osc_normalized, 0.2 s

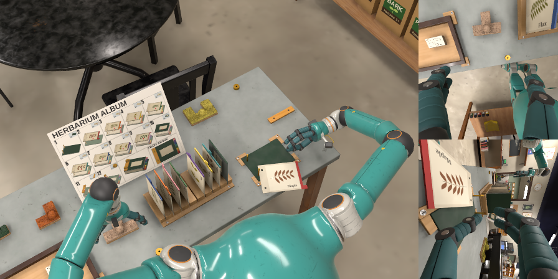R 457 -278 89, -12 98 -17, -2 17 98, 20, tips 0 -20 146, 12 18 147, -12 18 147. L 271 364 243, -1 1 -100, 0 -100 -1, 126, tips 0 75 145, 12 -74 147, -12 -74 147. Base. Camera -402 269 1620, 53 -15 -83, -32 -95 -3

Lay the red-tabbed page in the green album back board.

[-0.272, -0.086, -0.046, -0.154, -0.029, -0.162, 0.63, 0.000, 0.000, 0.000, 0.000, 0.000, 0.000, 0.000, 0.000, 0.000, 0.000, 0.000, 0.000, 0.000, 0.000, 0.000, -1.00, 0.000, 0.000, 0.000, 0.000, 0.000, 0.000, 0.000, 0.000, 0.000, 0.000, 0.000, 0.000]
